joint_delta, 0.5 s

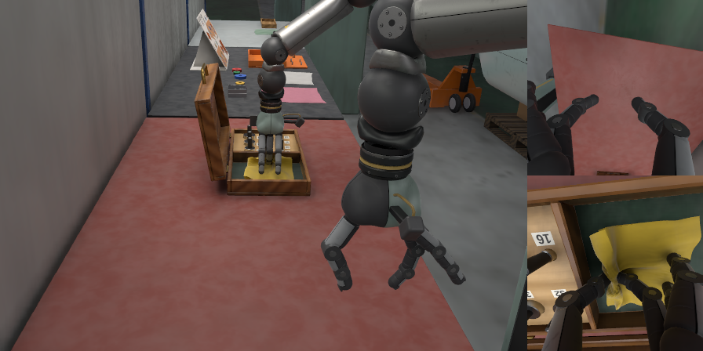R joints 88 52 -125 75 -53 7 26, 539 -457 41, 1 0 -100, 1 100 0, 0, tips 0 -13 144, 23 78 145, 0 4 146, -23 78 145. L joints 121 70 -128 111 -78 5 -47, 448 422 227, 0 1 -100, 100 7 0, 47, tips 0 33 145, 23 -102 129, 0 -31 147, -23 -102 129. Torso joints 845. Base. Camera 609 989 611, -4 -92 -40, -100 3 2

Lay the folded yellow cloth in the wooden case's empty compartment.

R500500500500500500500527t500491501i500524484m500517501r500524485 L500500500500500500500499t500500500i500501501m500500500r500500500 B500500500
